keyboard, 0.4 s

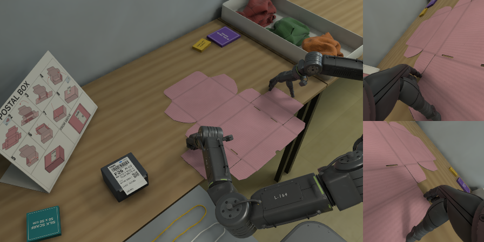R 437 1061 1131, 6 100 -3, -86 7 51, 81, tips 13 -10 103, 18 89 104, 3 89 105, -11 90 102, -24 88 86. L 75 1063 810, 3 100 -8, 40 -8 -91, 61, tips 13 11 103, 12 -88 104, 5 -37 63, -8 -34 56, -18 -32 50. Base. Camera 1076, 1 74 67, 100 -1 0

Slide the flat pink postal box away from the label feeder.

R> d8 r1 s5 L> d7 r1 s6 x1 index 1 0 0
